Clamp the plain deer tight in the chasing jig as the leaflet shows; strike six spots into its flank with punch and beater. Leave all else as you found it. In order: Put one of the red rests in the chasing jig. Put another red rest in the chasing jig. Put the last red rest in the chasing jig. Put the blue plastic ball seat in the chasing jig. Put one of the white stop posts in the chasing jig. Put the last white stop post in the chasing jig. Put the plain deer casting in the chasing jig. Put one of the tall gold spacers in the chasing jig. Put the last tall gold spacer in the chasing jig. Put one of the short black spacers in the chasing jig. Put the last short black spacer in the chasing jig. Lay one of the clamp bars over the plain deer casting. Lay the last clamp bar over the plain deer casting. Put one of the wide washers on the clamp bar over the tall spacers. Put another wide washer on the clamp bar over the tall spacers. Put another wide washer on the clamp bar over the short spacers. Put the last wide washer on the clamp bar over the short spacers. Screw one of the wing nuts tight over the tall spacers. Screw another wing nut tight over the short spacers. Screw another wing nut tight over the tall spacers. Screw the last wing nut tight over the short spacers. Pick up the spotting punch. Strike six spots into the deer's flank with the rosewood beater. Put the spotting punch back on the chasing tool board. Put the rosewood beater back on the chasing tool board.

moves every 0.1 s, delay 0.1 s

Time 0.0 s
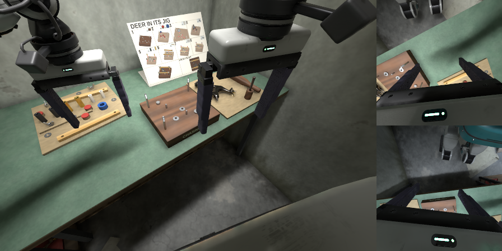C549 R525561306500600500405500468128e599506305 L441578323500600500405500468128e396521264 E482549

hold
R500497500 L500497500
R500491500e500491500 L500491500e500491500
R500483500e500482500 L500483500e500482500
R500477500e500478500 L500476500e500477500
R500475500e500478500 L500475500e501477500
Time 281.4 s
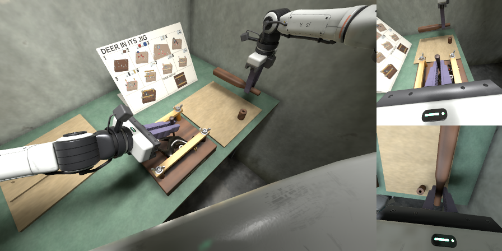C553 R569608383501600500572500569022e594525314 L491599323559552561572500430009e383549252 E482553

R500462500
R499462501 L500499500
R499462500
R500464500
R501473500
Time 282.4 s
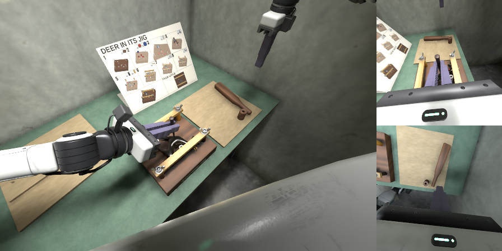C553 R569582384500600500572500570000e594516313 L491598323559552561572500431009e383549252 E482553

R499512498500502500540
R499525496500504500540
R498540494500506500540
R497551492500507500540
R497557491500508500528
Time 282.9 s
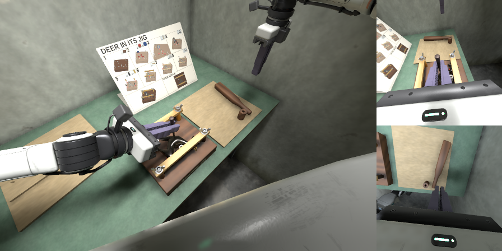C553 R568596382501600500577500564027e597522313 L491598323559552561572500430009e383549252 E482553

R497557491500509501500
R498552492500508501500
R498544494500506500500e497514503
R498532496
R499522499
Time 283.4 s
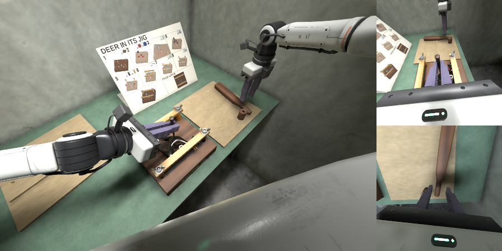C553 R566623377500600499584500554044e596531314 L491598323559552561572500431009e383549252 E482553

R500511500
hold
hold
hold
R500501500
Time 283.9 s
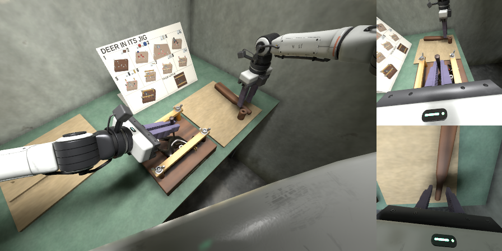C553 R566627377500600500584500554044e596532314 L491598323559552561572500430009e383549252 E482553

R501508500
R501515500
R500519500
R500517500
R500510500
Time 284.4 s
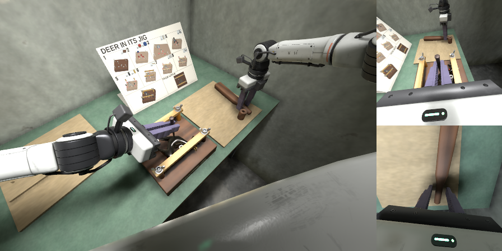C553 R567635377500600499584500554044e595536315 L491598323559552561572500431009e383549252 E482553

R500503500
hold
R500500499501501500460
R501500500501501500460
R501500500500500500460
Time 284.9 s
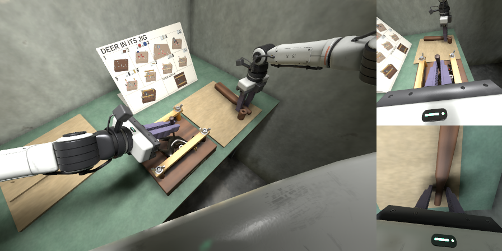C553 R567635377500600500585500553044e595536315 L491598323559552561572500430009e383549252 E482553

R500500500
R499500500500500500470
hold
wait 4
R500491500
R500483500
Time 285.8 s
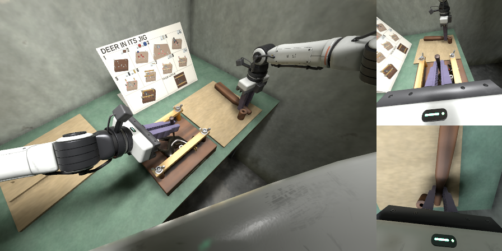C553 R567635377500600500585500553022e595536315 L491598323559552561572500430009e383549252 E482553

R500477501
R500475501
R500476500
R500480500
R500489500
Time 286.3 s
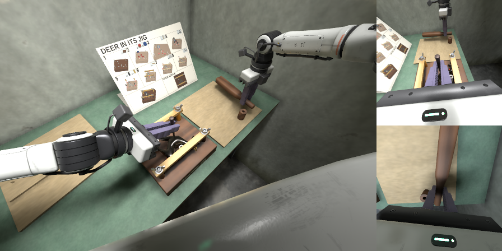C553 R567623377500600500585500553022e598530313 L491598323559552561572500430009e383549252 E482553

R500496500
hold
hold
R499489500
R500477500
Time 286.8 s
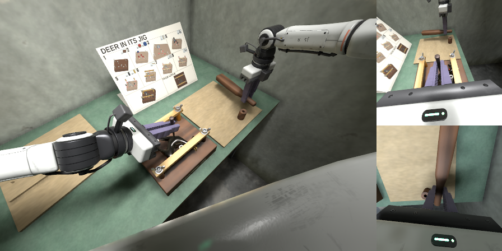C553 R567620377501600500585500553022e598529313 L491598322559552561572500431009e383549252 E482553

R500467500501500501500
R500464500e504483496
R500463501
R500463500
R500463500
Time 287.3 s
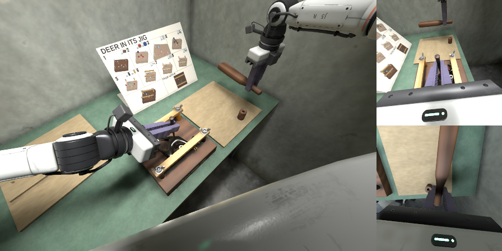C553 R567601377500600500585500553022e600521310 L491599323559552561572500430009e383549252 E482553

R500462500
R499462500
R499463500
R500463500
R499463499
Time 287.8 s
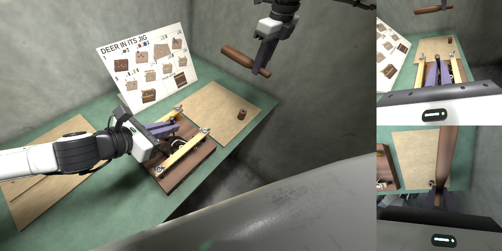C553 R567581377500600500585500553022e600515309 L491599323559552561572500431009e383549252 E482553

R496464495
R493466489500499500500e500485494
R490472483501494502500e506486491
R487478479502489503500
R483486473503486504500
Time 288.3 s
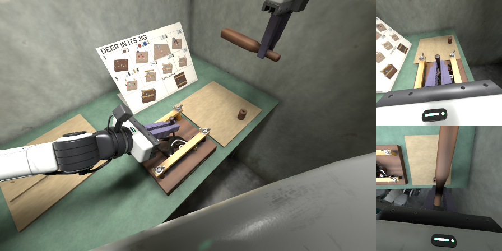C553 R563564370498600501580501560022e602508305 L491598323559552561572500430009e383549252 E482553

R479491469503484504500
R477496466502484504500
R476498464502484505500
R476499463502484505500
R476499463502484505500
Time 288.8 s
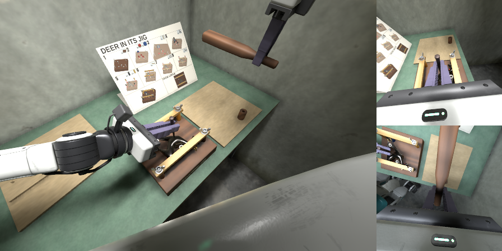C553 R550562351490599505558502581022e611510298 L491598323559552561572500430009e383549252 E482553

R475499463502484504500
R476500463502485504500
R476500463502485505500e506500493
R476499463502484505500
R476498462502484505500
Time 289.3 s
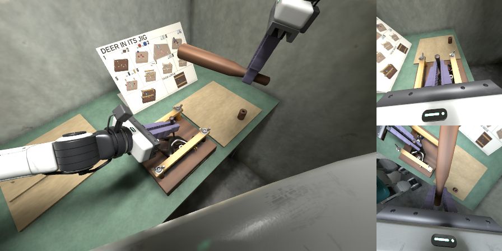C553 R537562331482598505531501595022e615511294 L491598323559552561572500430009e383549252 E482553

R477499463501485505500
R480500470501487504500
R485500477501490503500
R492499487
R497499496
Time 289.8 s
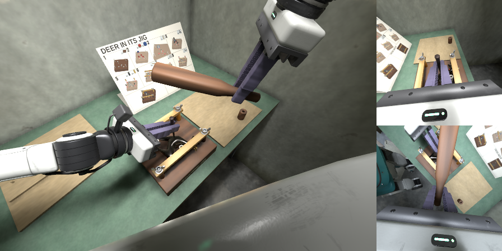C553 R529562316476597503511499599022e616511294 L491598323559552561572500431009e383549252 E482553

hold
hold
R500499500500499501500
hold
R500499500500500501500 L500501500
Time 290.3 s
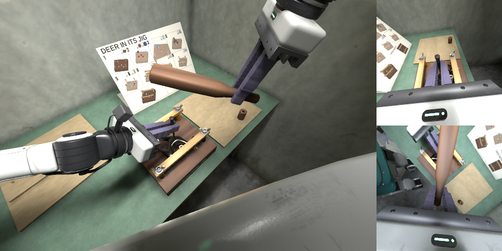C553 R528562316476597503510500600022e616511294 L491598323559552561572500430009e383549252 E482553

R499500500500501502500 L500503500
L500505500499500500500e501509498
R500499500 L500504500e501511497
L500503500
hold
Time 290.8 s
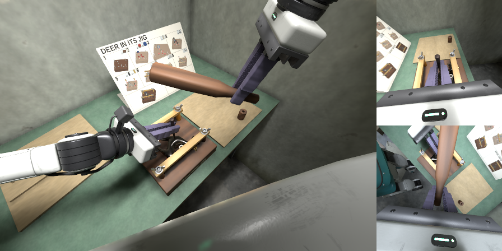C553 R528562316475597503511500599022e616512294 L491600323559553561572500430009e383552251 E482553

hold
R504558500498500486500e479496519
R508615500496500470500e447497547
R506587499498499478500
R499497499501499502500
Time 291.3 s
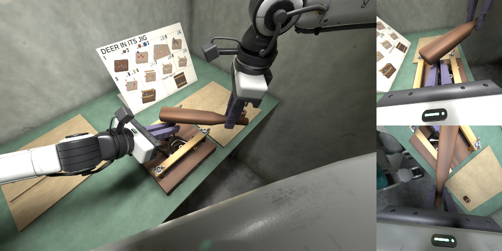C554 R530593316502600499511501599023e602511306 L491600322560553561572499430009e384552251 E482553

R497434499503500518500
R495415500503500523500
R495435500501500517500e525500474
R497468500500500508500
hold
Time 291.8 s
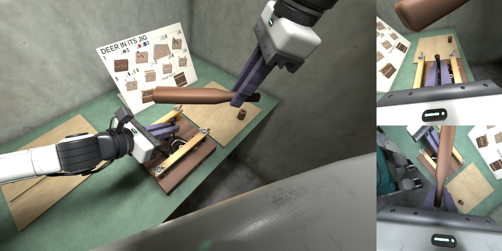C553 R528562316474597503511500599022e616511293 L491600323559553561572500430009e383552252 E482553

hold
hold
hold
R496499497501500504500 L499498500
R493499494501500507500 L499495499501500500500
R493499492501500508500 L497495495503500498500e495510488
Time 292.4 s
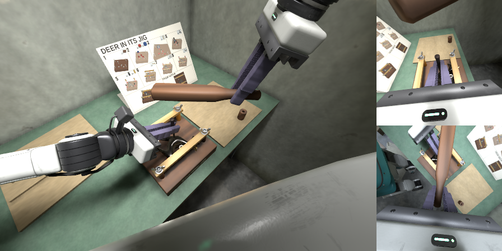C553 R527562315472596503511500599022e618513292 L491600322559553561572500431009e383552251 E482553

R494499492501500508500 L494499492504500496500e492520478
L494502494503500496500e494519480
L498503498e498512490
L500503500e501509496
L500503500e501507497
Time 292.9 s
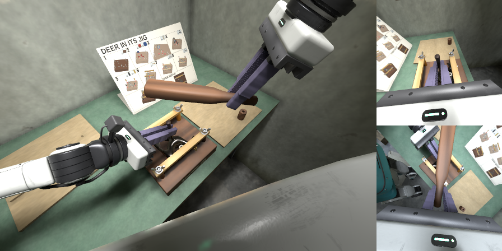C553 R525562313464593504511500599022e620515290 L489600320561548563572500430009e381560244 E482553

L500502500e501505498
R499499500500500501500
hold
hold
R504556500498500486500
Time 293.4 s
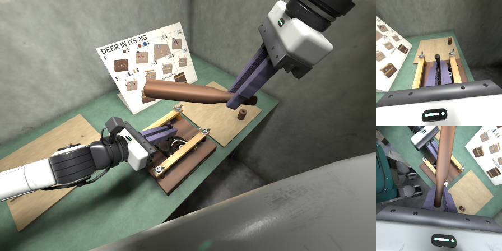C553 R525562313464593504511500599022e620515290 L489600320561547563572500430009e381561243 E482553

R509611500496500471500e454493546
R508591498497499476500
R502504499501499499500
R498438499503500517500
R495415500503500523500
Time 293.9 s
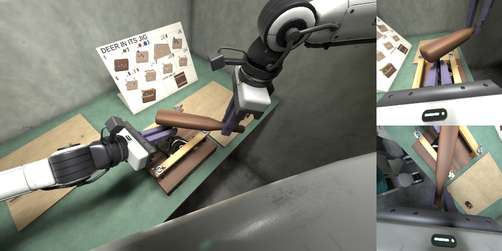C553 R527580313480598503511499599023e614514297 L489600320561547563572500430009e381561243 E482553

R494430500502500519500e523504473
R496464500500500510500e509500487
R499491500
R500500501500500501500
hold
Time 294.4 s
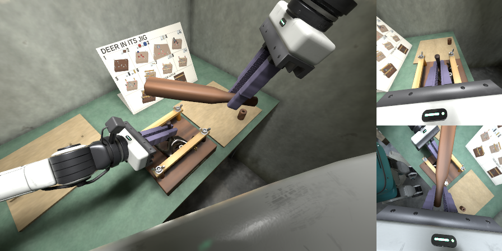C553 R526562313464593504511500599022e621515290 L489600320561547563572500430009e381561243 E482553

hold
R497500495 L499499501
R495500492 L499496500e500501499
R496500494 L498496495501500500500e498505493
L497498492e497508488
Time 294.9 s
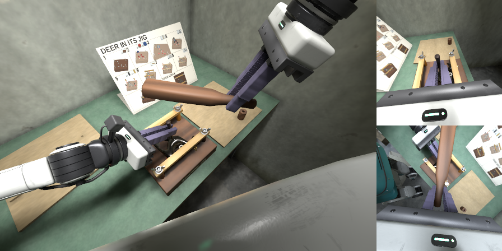C553 R524562311464593504511500599022e620515290 L488599319561548563572500431009e381561242 E482553

R500499499 L498501494501500499500e499509489
L499504498e500508493
L500504500e501508496
L500503500e502507497
L500502500
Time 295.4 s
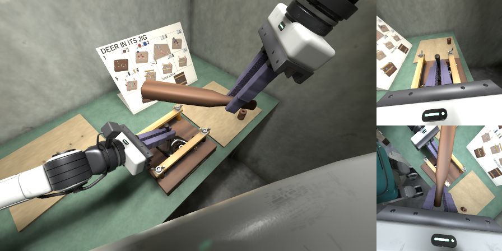C553 R524562310464593504511500599022e620515290 L488600318562546564572500431009e381566238 E482553

hold
hold
R504556501498500485500
R509611500496500471500e449491548
R507591498497499477500e454496541
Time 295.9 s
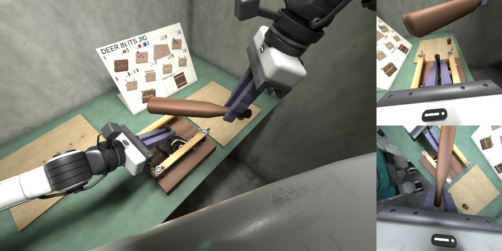C553 R526586311485599501511501599023e610513301 L488600318561546564572500431009e380566238 E482553

R501504499501499500500
R498438499503500517500
R495415500503500523500
R494430500502500519500e524504471
R496464500
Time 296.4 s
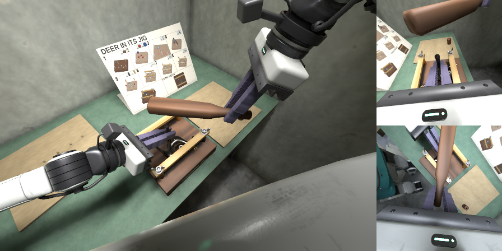C553 R525565311466594504511499599022e620515291 L488601318562546564572500430009e381566238 E482553

R499490500500500503500
hold
hold
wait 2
R499500501
hold
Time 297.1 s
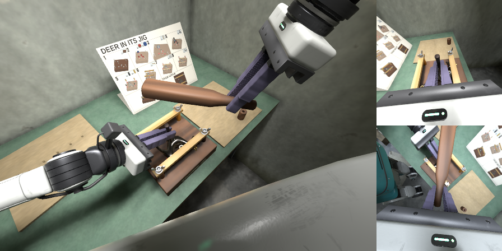C553 R525562311464593504511500599022e620515290 L488600318562546564572500430009e381566238 E482553

hold
hold
R500500497 L500499500
R500500495 L500496500
R500499496 L500496497498500501500
L500499493497500503500
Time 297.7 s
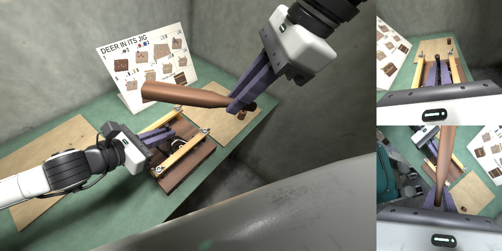C553 R525563309464593504511500599022e621515290 L488599317561547563572500431009e380565239 E482553

L500502495
L500503498
L500504500
L500504500
L500502500
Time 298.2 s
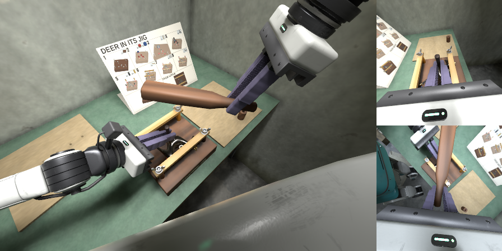C553 R525562309464593504511500599022e621515290 L488601316560550563572500431009e381565239 E482553

hold
hold
R504554500498500486500
R509607500496500472500e453492547
R508594499497499476500e451494543
R502511499501499497500
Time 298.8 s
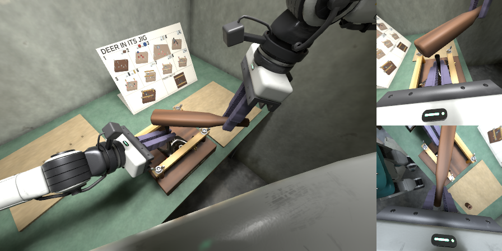C553 R527591309489599500511501599023e607513303 L488601316560549562572500430009e381565239 E482553

R498442498502500515500
R495415500503500522500
R494427501502500520500
R496460500501500511500
hold
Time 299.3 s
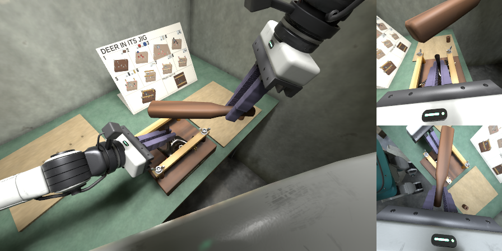C553 R525563309465594504511499599022e621516290 L488601316560549563572500430009e380565239 E482553

hold
R499500501
hold
R500499500500500502500 L499501500
L499498500
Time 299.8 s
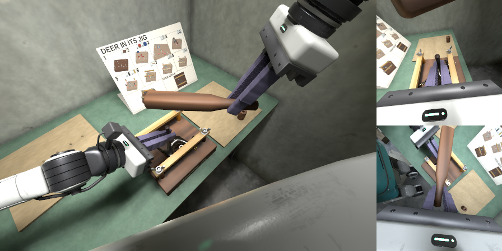C553 R525563309465594504510500599022e621516290 L488601316560549563572500430009e380565239 E482553

L500496499499500501500
L501495496498500502500
L501498494497500503500
L501502495
L500504498
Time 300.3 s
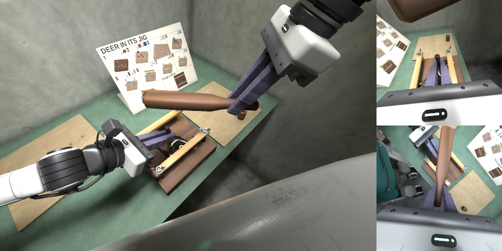C553 R525563309464593504510500599022e621516290 L488600314559553561572500431009e381563241 E482553

L500504500
L500503500
hold
hold
R499505499499500490500e482479513
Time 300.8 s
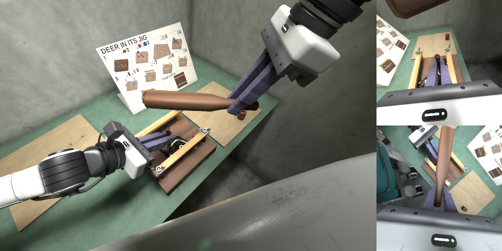C553 R525563309464593504510500599022e621516290 L488601314559553561572500431009e381564240 E482553

R498510498498500480500e462463526
R497511498497500477500e452462528
R499510497497500479500
R501511498499500488500
R500512499
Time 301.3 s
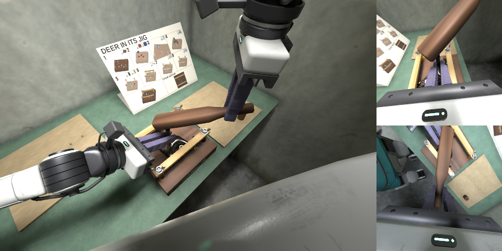C553 R525569308500600500510500599022e600500302 L488601314559553561572500431009e381564240 E482553

R502514500500500501500
R504515500
R505517499
R505517499
R505518499
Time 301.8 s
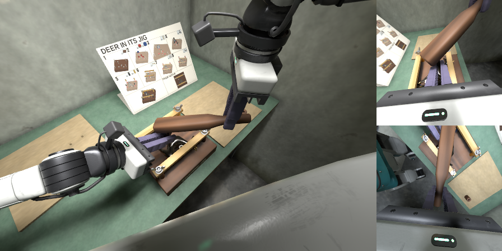C553 R526577308498600501511500599023e602504303 L488601314559553561572500431009e381564240 E482553

R504518499
R503518500e497503503
R502516500e496502503
R501508500
R501499500
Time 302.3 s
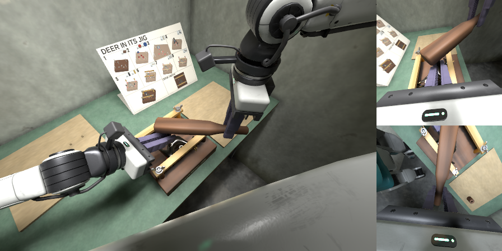C553 R528585308498600500511500599023e603507304 L488601314559553561572500431009e381564240 E482553

R501484500
R499472500 L500502500
R499470500
R500475500500500500500
R500485500
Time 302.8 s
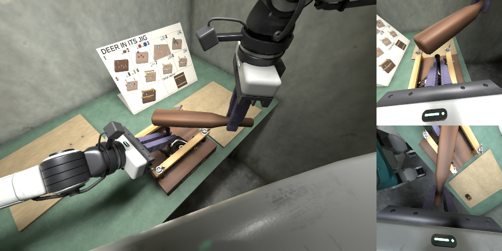C553 R528574307500600500510500599022e603503302 L488601314559553561572500431009e381564240 E482553

hold
hold
hold
R498494501501500506500
R497488501501500511500
R497484501501500514500
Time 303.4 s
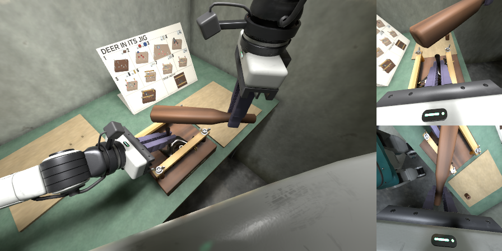C553 R527571307495600501510500599022e607505299 L488601314559553561572500430009e381564240 E482553

R496483501502500515500
R496484500502500514500
R497487500501500511500
R498492501500500507500
hold
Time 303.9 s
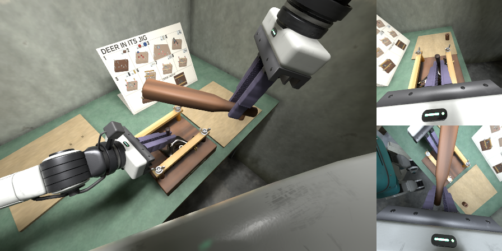C553 R526563308472596503510500599022e618512292 L488601314559553561572500431009e381564240 E482553

R500500500
hold
R501509500500500498500
R504553500499500486500e478492519
R507600500497500474500e449490543
